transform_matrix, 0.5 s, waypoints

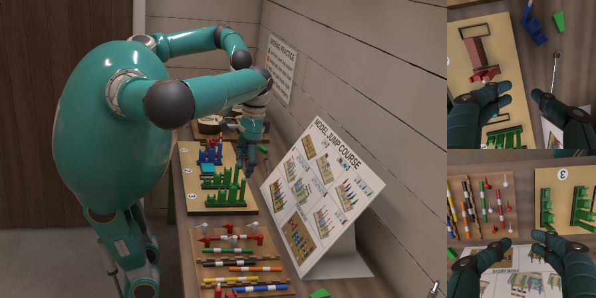R 314 -337 185, 0 0 -100, 0 100 0, 28, tips 0 -23 146, 12 22 146, -12 22 147. L 372 36 146, 8 0 -100, 97 -24 8, 27, tips 0 23 145, 12 -22 147, -12 -22 147. Base. Camera 59 -1272 685, 18 89 -42, 98 -16 9
right matrix: -1.000 -0.001 -0.001 0.314 -0.001 1.000 -0.002 -0.337 0.001 -0.002 -1.000 0.185; gripper: 0.028; thumb: 0.000 -0.023 0.146; index: 0.012 0.022 0.146; middle: -0.012 0.022 0.147
left matrix: 0.235 0.969 0.077 0.372 0.972 -0.235 -0.004 0.036 0.014 0.075 -0.997 0.146; gripper: 0.027; thumb: 0.000 0.023 0.145; index: 0.012 -0.022 0.147; middle: -0.012 -0.022 0.147
base: 0.000 0.000 0.000

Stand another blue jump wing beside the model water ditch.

right matrix: -1.000 0.000 -0.003 0.314 0.000 1.000 -0.004 -0.336 0.003 -0.004 -1.000 0.186; gripper: 0.029; thumb: 0.000 -0.024 0.146; middle: -0.012 0.022 0.146
left matrix: -0.378 0.926 0.017 0.413 0.926 0.378 -0.007 0.135 -0.013 0.013 -1.000 0.141; middle: -0.012 -0.021 0.147
